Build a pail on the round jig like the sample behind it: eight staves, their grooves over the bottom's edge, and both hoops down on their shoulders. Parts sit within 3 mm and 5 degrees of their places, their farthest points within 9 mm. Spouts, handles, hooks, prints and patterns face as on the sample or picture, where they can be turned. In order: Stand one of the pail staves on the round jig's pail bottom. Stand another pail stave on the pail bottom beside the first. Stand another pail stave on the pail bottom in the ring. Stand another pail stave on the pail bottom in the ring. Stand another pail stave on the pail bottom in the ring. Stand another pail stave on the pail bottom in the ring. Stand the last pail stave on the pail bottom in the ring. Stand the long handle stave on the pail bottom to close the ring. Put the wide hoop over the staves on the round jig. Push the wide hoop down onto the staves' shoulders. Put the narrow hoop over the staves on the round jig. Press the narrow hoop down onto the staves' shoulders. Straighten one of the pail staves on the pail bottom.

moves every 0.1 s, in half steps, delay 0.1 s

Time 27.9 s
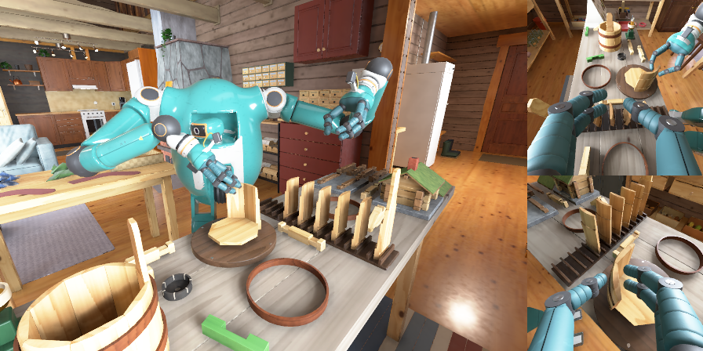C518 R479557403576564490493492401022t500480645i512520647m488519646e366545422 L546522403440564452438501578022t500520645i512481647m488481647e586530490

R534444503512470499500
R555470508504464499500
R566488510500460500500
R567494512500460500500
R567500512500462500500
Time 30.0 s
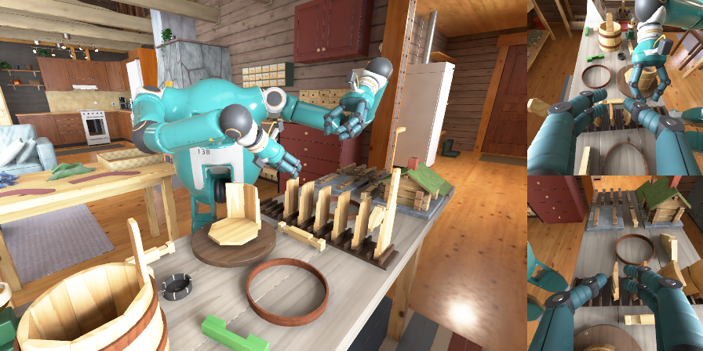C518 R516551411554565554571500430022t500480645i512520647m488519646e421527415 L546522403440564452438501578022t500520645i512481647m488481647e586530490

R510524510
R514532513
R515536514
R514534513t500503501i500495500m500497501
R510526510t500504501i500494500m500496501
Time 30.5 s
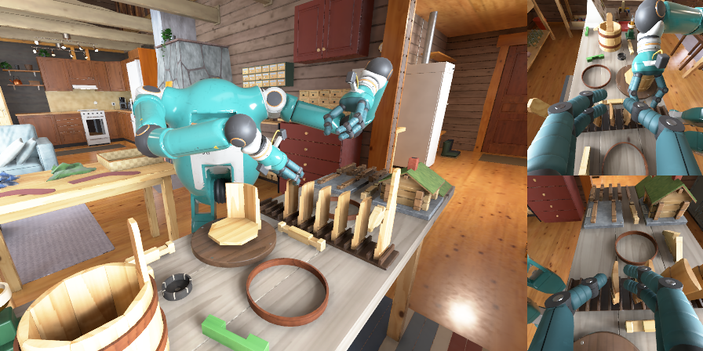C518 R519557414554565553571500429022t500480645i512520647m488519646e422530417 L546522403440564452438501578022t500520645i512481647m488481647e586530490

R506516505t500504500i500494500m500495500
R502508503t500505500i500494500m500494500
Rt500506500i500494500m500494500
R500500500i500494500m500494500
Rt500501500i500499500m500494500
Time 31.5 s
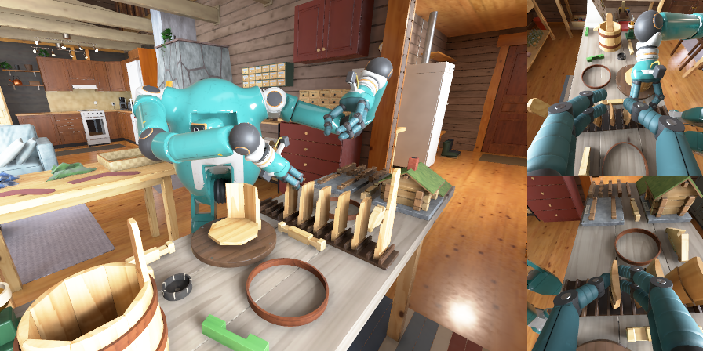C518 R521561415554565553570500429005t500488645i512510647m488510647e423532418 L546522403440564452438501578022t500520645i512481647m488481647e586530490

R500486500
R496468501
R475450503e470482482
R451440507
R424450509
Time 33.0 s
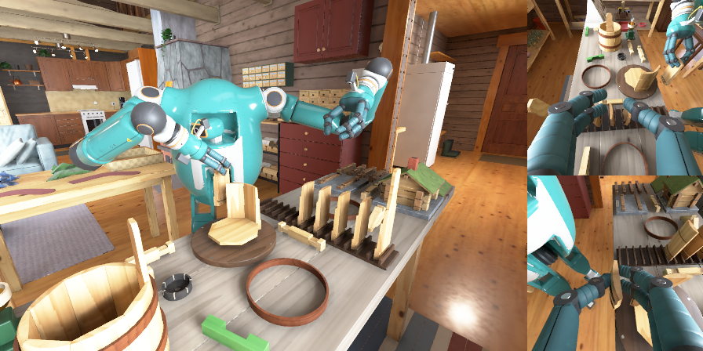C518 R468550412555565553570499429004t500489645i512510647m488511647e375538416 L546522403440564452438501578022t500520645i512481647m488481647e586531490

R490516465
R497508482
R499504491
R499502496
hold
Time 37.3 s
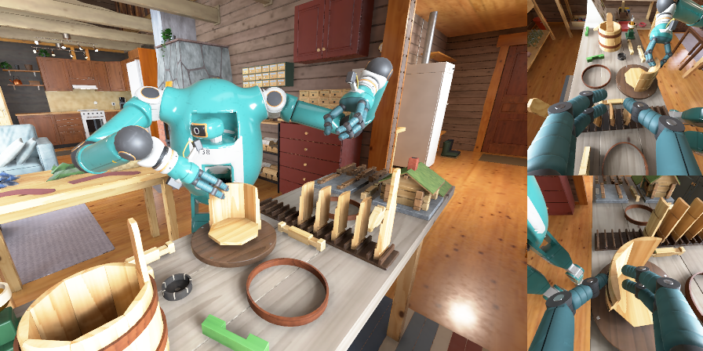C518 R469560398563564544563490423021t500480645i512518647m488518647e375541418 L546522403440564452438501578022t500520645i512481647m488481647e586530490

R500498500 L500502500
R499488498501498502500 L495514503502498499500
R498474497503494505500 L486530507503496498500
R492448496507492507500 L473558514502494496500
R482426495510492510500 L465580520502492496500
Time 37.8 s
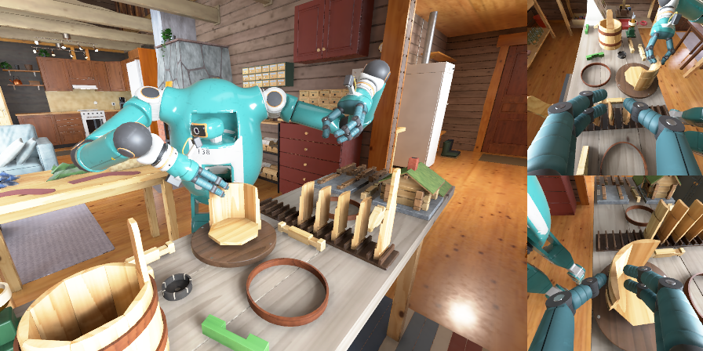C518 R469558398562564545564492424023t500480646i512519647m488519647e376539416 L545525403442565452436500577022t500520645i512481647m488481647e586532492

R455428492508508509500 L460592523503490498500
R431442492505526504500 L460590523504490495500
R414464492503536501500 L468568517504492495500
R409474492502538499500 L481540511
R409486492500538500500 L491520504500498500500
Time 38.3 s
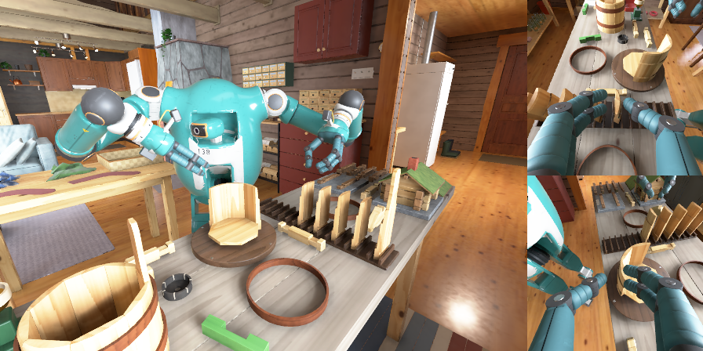C518 R455542396564565541554500416023t500480646i512519647m488520647e365532417 L536547408448569449431501572022t500520645i512481647m488481647e584542502

R409494492500538500500 L495512503500498500500
R408498493500538500500 L497506502
R407500492500538500500e408486571
R407500492500538500500
R407500492502538499500
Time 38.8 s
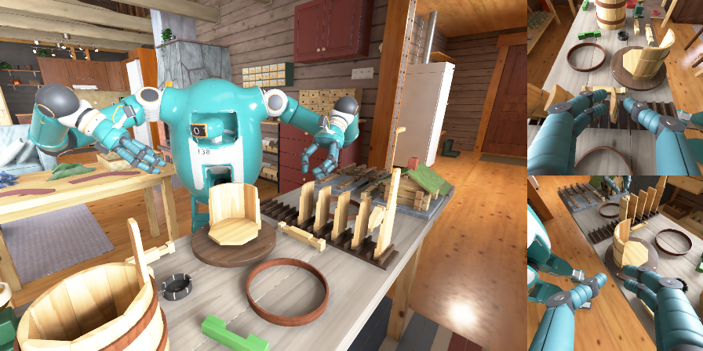C518 R431540393575565515520499402023t500480646i512519647m488520647e338530433 L534551409449569449430501571022t500520645i512481647m488481647e583544504

R409500492502538499500
R409502492500538500500
R414500492500534500500
R422500493500532500500
R445500494500524500500
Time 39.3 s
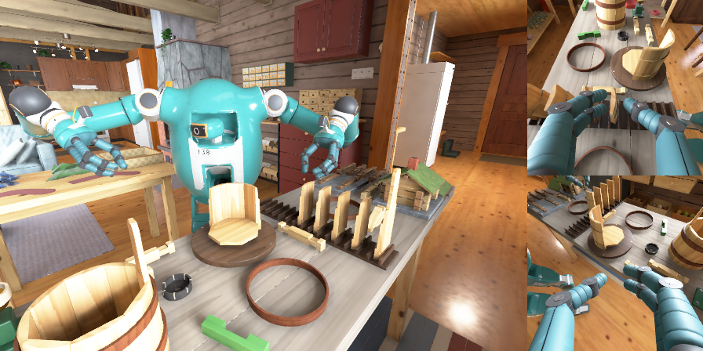C518 R406540389576564489486500401023t500480646i512519647m488520647e320524454 L534551409449569449430501571022t500520645i512481647m488481647e583544503

R469500497500514500500
R484500499500506500500
R492500498
R497500499500502500500
hold
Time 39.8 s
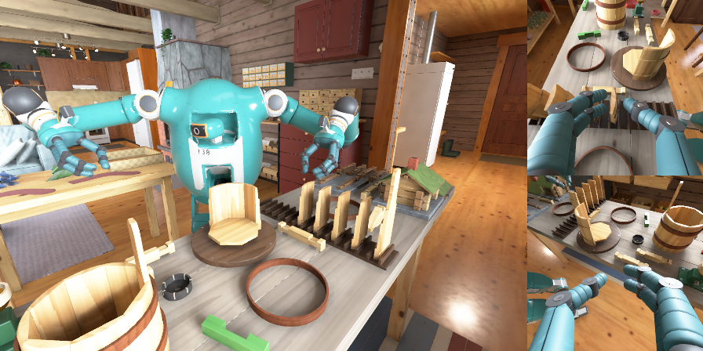C518 R397540388574564479473500404023t500480646i512519647m488520647e316521462 L534551409449569449430501571022t500520645i512481647m488481647e583544503

R500502500
hold
hold
hold
L501506497502500499500
L499514496
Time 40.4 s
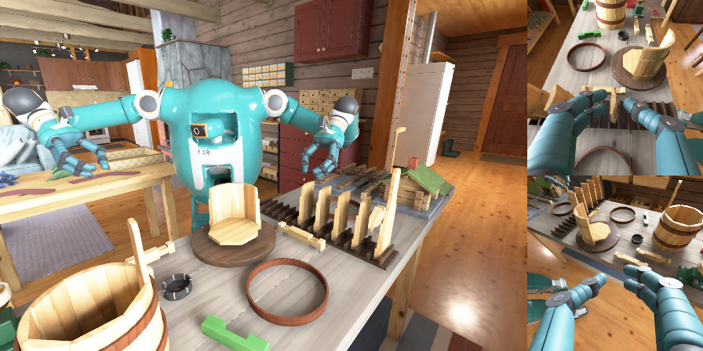C518 R397540388574564479472500404023t500480646i512519647m488520647e316521463 L534551409449569449430501571022t500520645i512481647m488481647e583544503

L496526491502502499500e490516492
L492534488
L488536486
L488536489t500496500i500504500m500504500
L490526492t500495500i500505500m500505500
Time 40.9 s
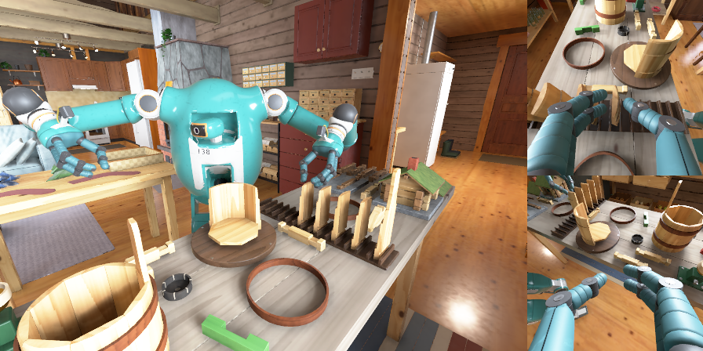C518 R397540388574564479472500404023t500480646i512519647m488520647e316521463 L533558407449570450430500572022t500520645i512481647m488481647e581547502

L494516495t500495500i500505500m500505500
Lt500495500i500505500m500505500
Lt500495500i500505500m500505500
L500500500t500495500i500505500m500505500
Lt500499500i500501500m500501500
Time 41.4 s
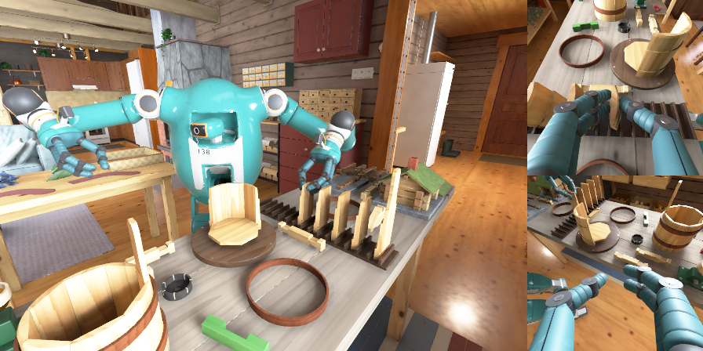C518 R397540388574564479472500404023t500480646i512519647m488520647e316521463 L531562405449570450430501572009t500514646i512487647m488487647e580549501

Lt500489495i500509496m500509496
Lt500478487i500518491m500518491
Lt500470481i500524487m500524487
Li500523488
L500498500t500472483
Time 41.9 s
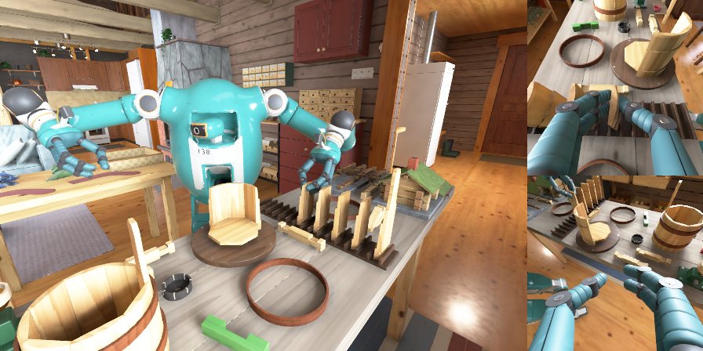C518 R397540388574564479472500404023t500480646i512519647m488520647e316521463 L531562405449570450430501572004t500511644i512489646m488489646e580549501

L500486500
L496470498501498502500i500523488
L486454487500490500500
L474446477500480500500
L460456467500470500500
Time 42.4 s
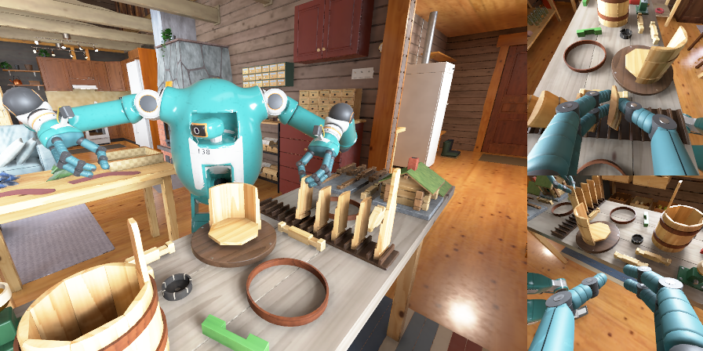C518 R397540388574564479472500404023t500480646i512519647m488520647e316521463 L530554403452570448427501568004t500511644i512489646m488489646e581547498

L451472461498464501500
L445482460498462501500e474510428
L442486462499460503500
L441490463499460503500
L439492465498460501500
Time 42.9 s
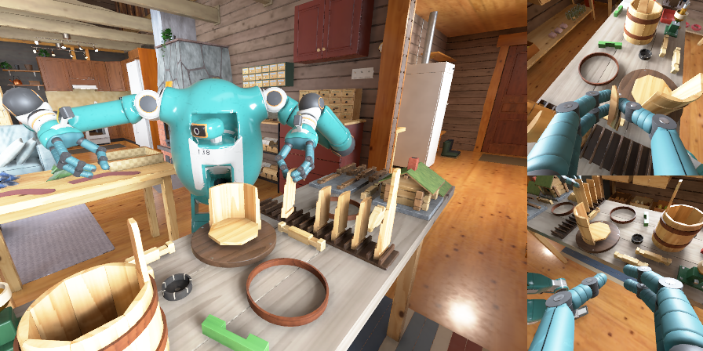C518 R397540388574564479472500404023t500480646i512519647m488520647e316521462 L516548393472570434408500539004t500511644i512489646m488489646e576546481

L436496467501462502500
L434498468501462502500
L434498468499460503500e427490412
L434498468499460503500e434468415
L436498467501462502500e434452415
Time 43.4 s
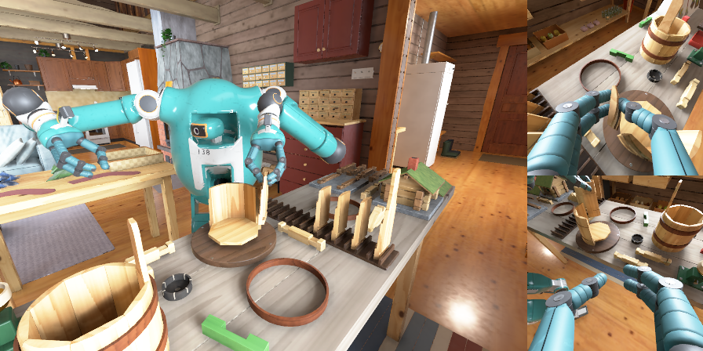C518 R397540388574564479472500404023t500480646i512519647m488520647e316521463 L500548383497570428400500504004t500511644i512489646m488489646e560547457

L436502467501462502500e427448419
L434502468500462500500e421446425
L434498468500462500500e414442433
L434500468501462502500e408442442
L436504471501462502500e405444451
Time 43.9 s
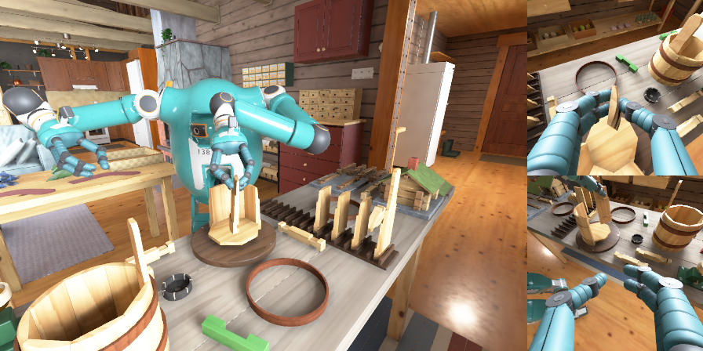C518 R397540388574564479472500404023t500480646i512519647m488520647e316521463 L484547374523569432405500468004t500511644i512489646m488489646e540533435

L438508477501462502500t500473484m500524487e403448462
L438512485501462502500e403452472
L444520500500464500500e410460482
L452528511500468500500e420474490
L468522513500476500500e444482497
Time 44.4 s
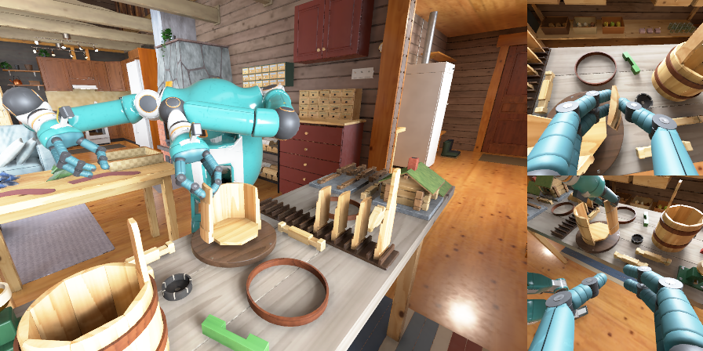C518 R397540388574564479472500404023t500480646i512519647m488520647e316521463 L469551370545569444422500437004t500511644i512489646m488489646e514520426

R500498500 L481514511501486502500e467486498
L490506507501494502500e486488497
L495506503501498502500e493490497
L498502501500498500500e497488499
Le499486498
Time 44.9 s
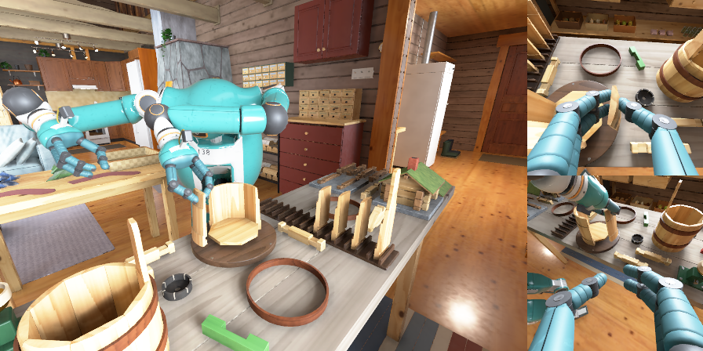C518 R397540388574564479472500404023t500480646i512519647m488520647e316521463 L465554372550570449429499430004t500511644i512489646m488489646e506516425

hold
L500502500
hold
hold
L507508503502498499500
L513516505505494497500e502496499
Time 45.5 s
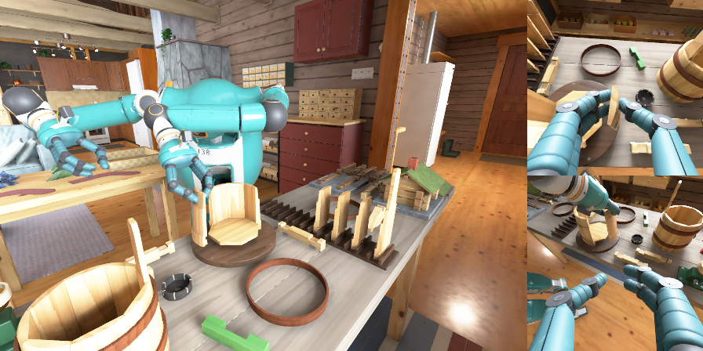C518 R397540388574564479472500404023t500480646i512519647m488520647e316521463 L465554372551569449429500429004t500511644i512489646m488489646e505514425

L519526506507490495500e502490499
L521528505505490497500e500488500
L515524504503494498500e502492499
L507516503e500494500
Le499498498
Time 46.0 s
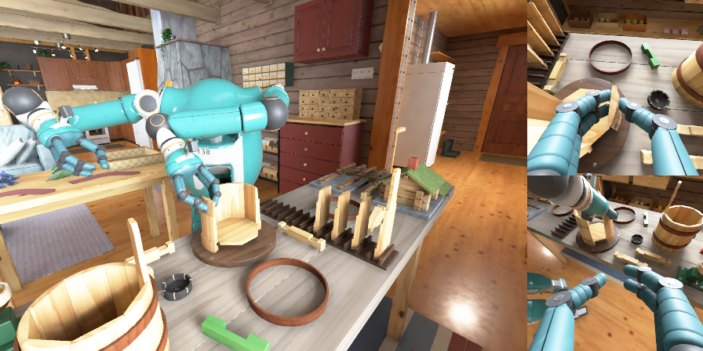C518 R397540388574564479472500404023t500480646i512519647m488520647e316521463 L469560374556570455434504425004t500511644i512489646m488489646e506513425

hold
hold
L502504503503500501500
L505502507e504490499
L506502508502500499500e503484498
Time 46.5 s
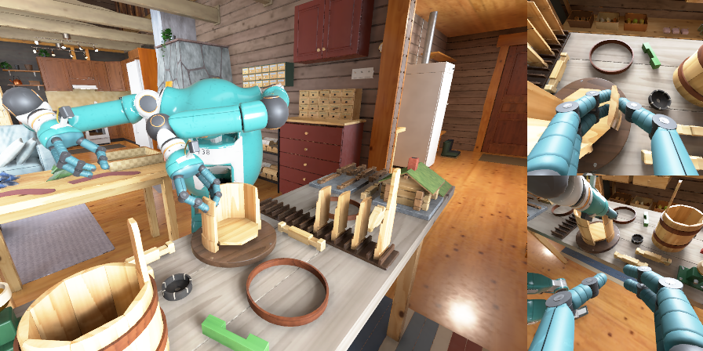C518 R397540388574564479472500404023t500480646i512519647m488520647e316521463 L469560374556570456434504425004t500511644i512489646m488489646e506512425

L506502508503500498500e502484499
L506502505505500497500e499486498
L506500505505500497500e497486499
Le497492499
Lt500474485i500525487m500525487
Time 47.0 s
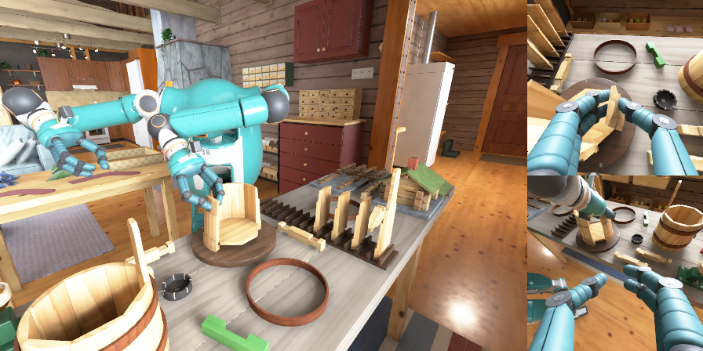C518 R397540388574564479472500404023t500480646i512519647m488520647e316521463 L471560376557570457435507425004t500510644i512489646m488489646e506508424

hold
hold
L496504498503498498500
L493506493e478490500
L492506491504496495500e474486501
L493508493e474492501
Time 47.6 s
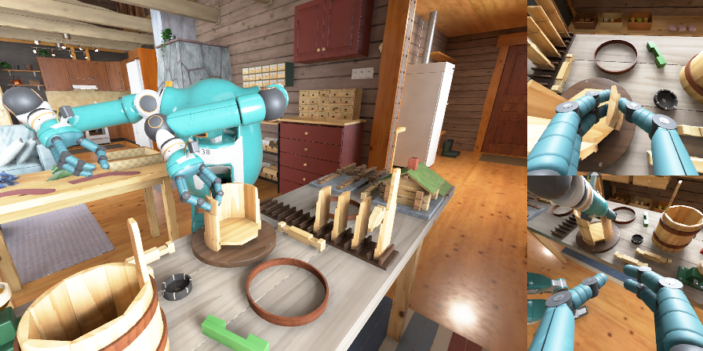C518 R397540388574564479472500404023t500480646i512519647m488520647e316521463 L470560375559570459436509424004t500510644i512489646m488489646e504506424

L497508495503498498500e484498501
L498508497
hold
hold
L501504497498500504500
L502502499496498505500e506488498
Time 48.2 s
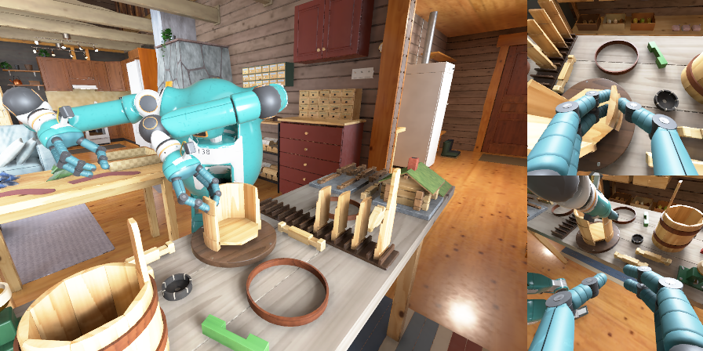C518 R397540388574564479472500404023t500480646i512519647m488520647e316521463 L469559374561569461437512423004t500510644i512489646m488489646e501505425

L503502501e504484499
L505502504500500500500e503486501
L506502505503500498500e500486500
L507502503505500497500e496486501
hold
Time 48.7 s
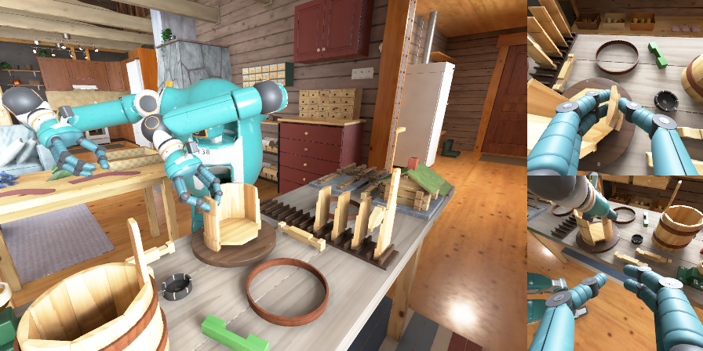C518 R397540388574564479472500404023t500480646i512519647m488520647e316521463 L470559375560570461438510423004t500510644i512489646m488489646e501501424

hold
L501502502
hold
Lt500480490i500519491m500520490
Lt500493497i500507497m500507497
L502504499t500501500i500499500m500499500e496492501
Lt500502500i500498500m500498500
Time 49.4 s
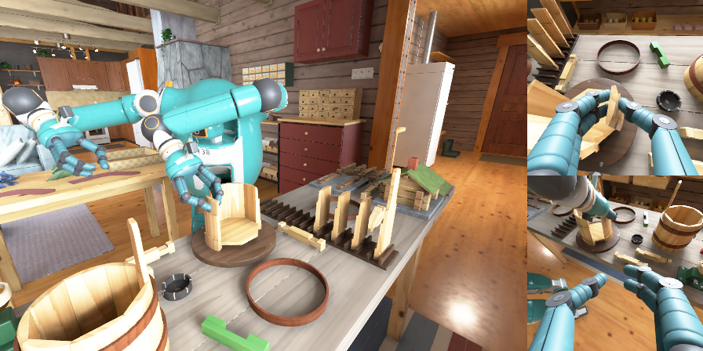C518 R397540388574564479472500404023t500480646i512519647m488520647e316521463 L470559375561569462438512423005t500511644i512489647m488489647e501500425

Lt500503500i500497500m500497500
Lt500504500i500497500m500496500
R500500500 L500500500t500507501i500494500m500494500
hold
Li500497500
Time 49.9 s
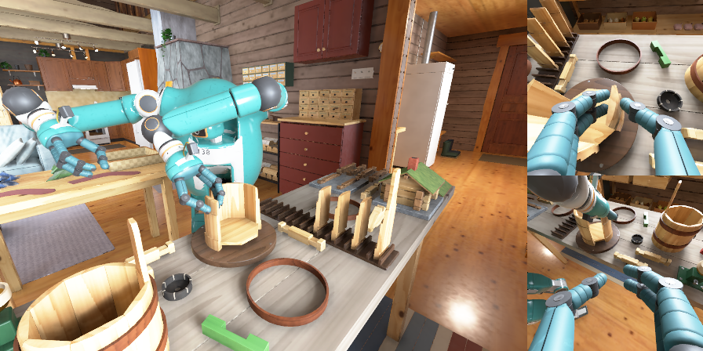C518 R397540388574564479472500404023t500480646i512519647m488520647e316521463 L471560375561570462438512423016t500516645i512484647m488484647e501499425

hold
hold
hold
L499480503495506503500e510472500
L501458504490512507500e526444502
L513440508490520510500e554432504
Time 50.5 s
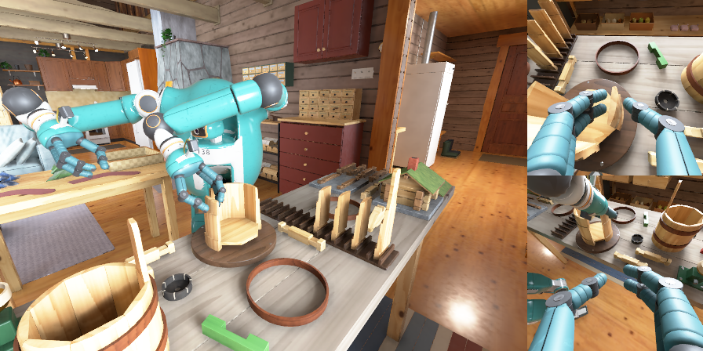C518 R397540388574564479472500404023t500480646i512519647m488520647e316521463 L470557375559569458435509424022t500520645i512481647m488481647e501497425

L526442513491528511500
L545456515495534511500
L559476518502538506500
L565490520504538502500
L565496520506538501500e616492534
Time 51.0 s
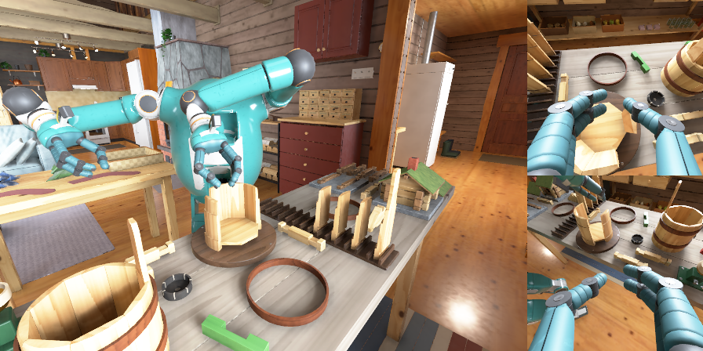C518 R397540388574564479472500404023t500480646i512519647m488520647e316521463 L480546379538571441416500446022t500520645i512481647m488481647e524483428

L567498519506538501500e616498544
L567498519504538499500
L568498521504538499500
L568502521504538499500
L567500519504538499500
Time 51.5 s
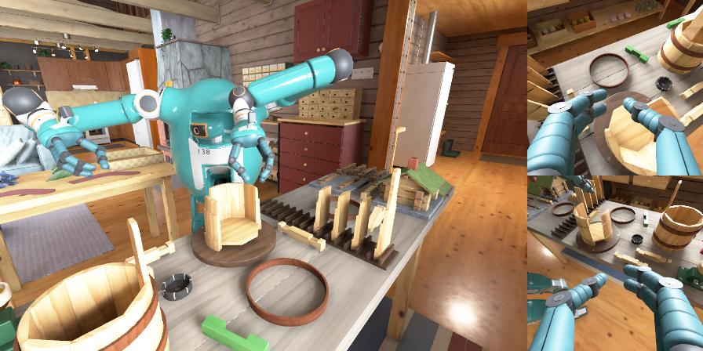C518 R397540388574564479472500404023t500480646i512519647m488520647e316521463 L498545385515574434402501479022t500520645i512481647m488481647e554481441

L567500519504538499500
L567500519504538499500
L567502519506538498500
L566502518507540500500
L566502518507540500500
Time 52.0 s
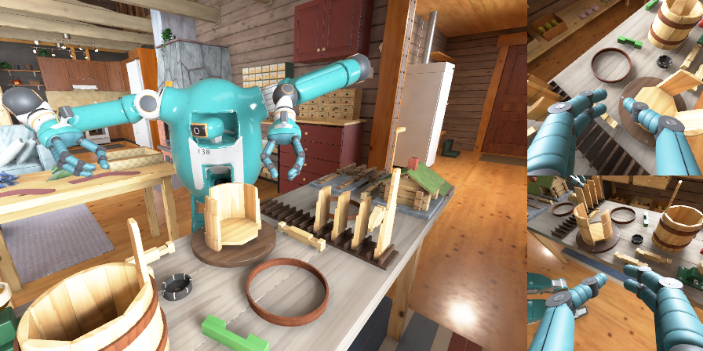C518 R397540388574564479472500404023t500480646i512519647m488520647e316521463 L515546390492577436401502515022t500520645i512481647m488481647e576480466

L566504518506538498500
L566506518503538498500
L566508515503540498500
L566510515506540498500
L562514515506540498500
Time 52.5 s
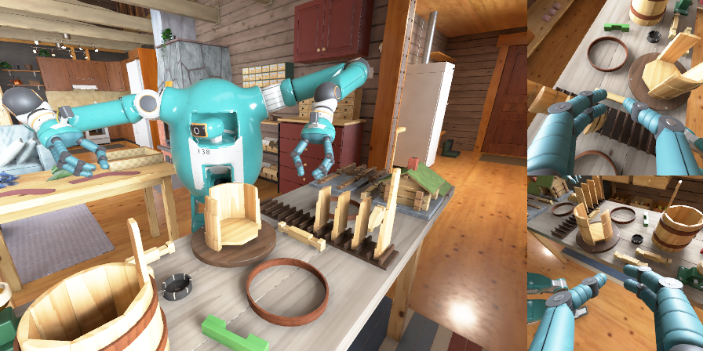C518 R397540388574564479472500404023t500480646i512519647m488520647e316521463 L533547396471579446412501548022t500520645i512481647m488481647e585480487

L557516516503538498500
L545512512502530499500
L527508508502520499500
L515506504502512499500
L508502502502508499500
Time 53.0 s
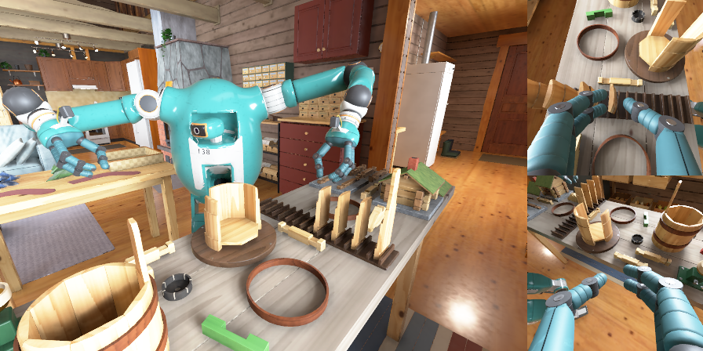C518 R397540388574564479472500404023t500480646i512519647m488520647e316521463 L544550399460581457428500569022t500520645i512481647m488481647e587483493

hold
hold
hold
L501512497497500499500
L503524493497502499500e499498491
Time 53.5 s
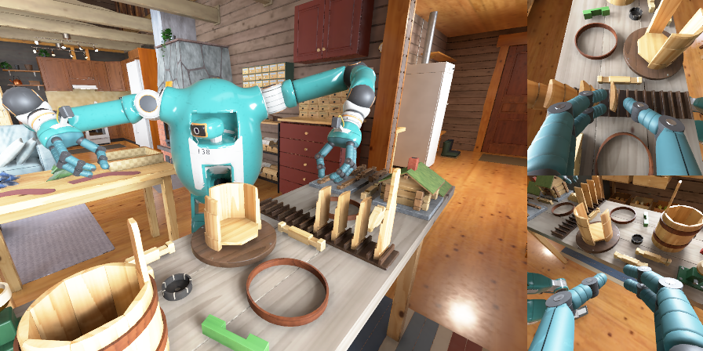C518 R397540388574564479472500404023t500480646i512519647m488520647e316521463 L545550399459581459429500571022t500520645i512481647m488481647e587483492

L495536489
L487538485t500496500i500505500m500505500
L486536487t500495500
L492524491t500495500i500506500m500505500
L495512496t500495500i500506500m500506500
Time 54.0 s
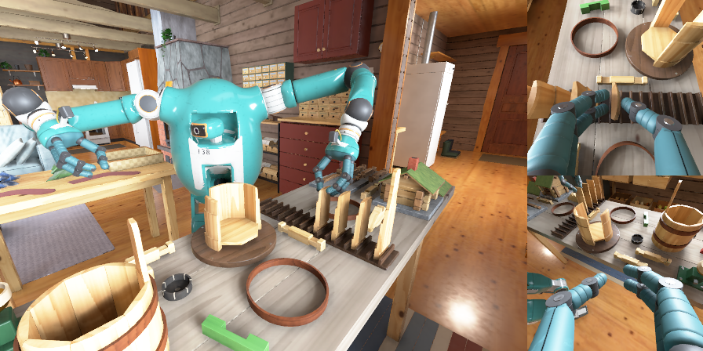C518 R397540388574564479472500404023t500480646i512519647m488520647e316521463 L543559396459581459430501572015t500516645i512485647m488484647e586484487

Lt500495500i500506500m500505500
L500500500t500495500i500506500m500506500
Lt500499499i500502499m500502499
Lt500488494i500510495m500510495
Lt500477487i500518491m500518491
Lt500470482i500524488m500523488
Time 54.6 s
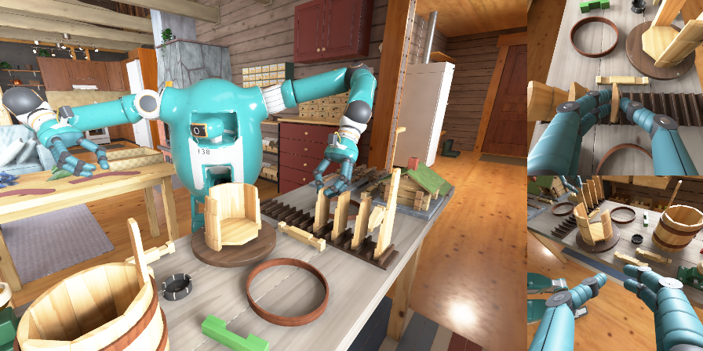C518 R397540388574564479472500404023t500480646i512519647m488520647e316521463 L543560396459581458430501571007t500513645i512489647m488489647e586485486

Li500523488
L500496500
L500480500
L499462498500498500500
L489456491500486500500
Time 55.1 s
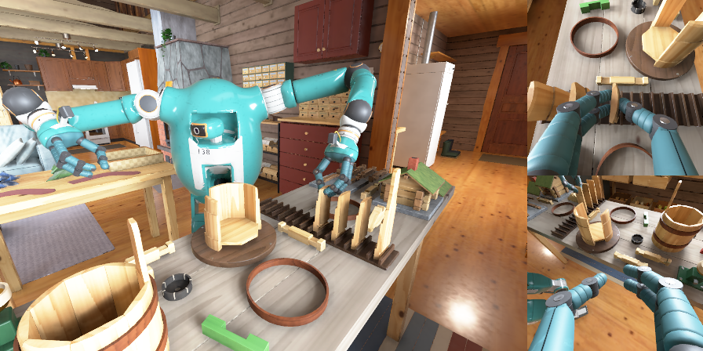C518 R397540388574564479472500404023t500480646i512519647m488520647e316521463 L543558396459581458430501571005t500511644i512490646m488490646e586484487

L477460484500472500500
L471470479500464500500
L470482477500462500500
L468490478500460500500
L468492478500460500500
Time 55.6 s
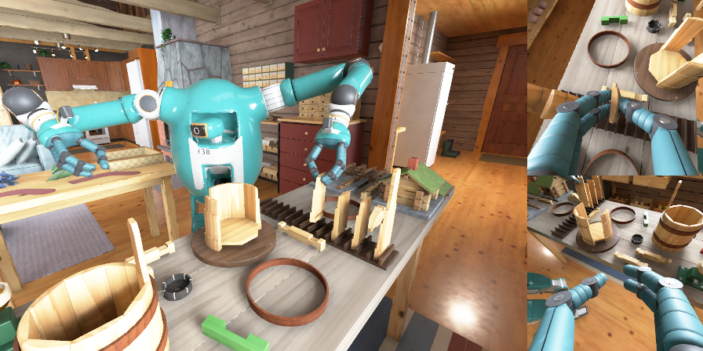C518 R397540388574564479472500404023t500480646i512519647m488520647e316521463 L538550391470581450415501553005t500511644i512490646m488490646e585480485

L466492480500460500500
L466494480500460500500e476486451
L465494481498460501500e475488449
L465498481498460501500e471492445
L464500483499460503500
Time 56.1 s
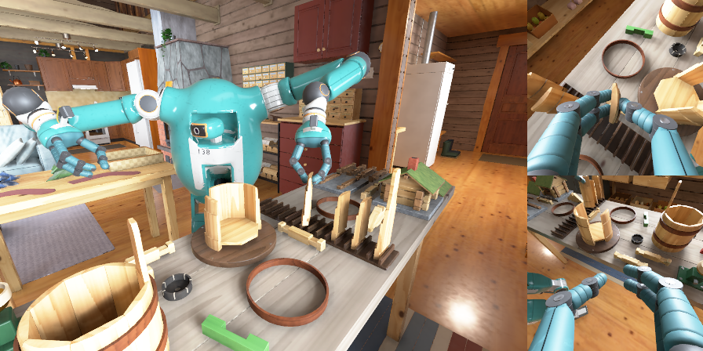C518 R397540388574564479472500404023t500480646i512519647m488520647e316521463 L529548386490581442402501519005t500511644i512490646m488490646e579477473

L461500483501460502500
L461502486500460500500
L461504486500460500500
L461504486500460500500
L461506486500460500500
